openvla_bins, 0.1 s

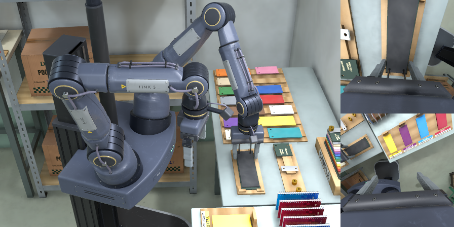R 69 95 1286, 4 79 61, -34 58 -74, 110. L 272 150 1698, 4 80 60, -100 3 2, 64. Base. Camera 1170, -4 -79 -61

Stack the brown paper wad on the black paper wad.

128 128 128 128 128 128 255 127 121 122 128 128 128 148 128 128 128
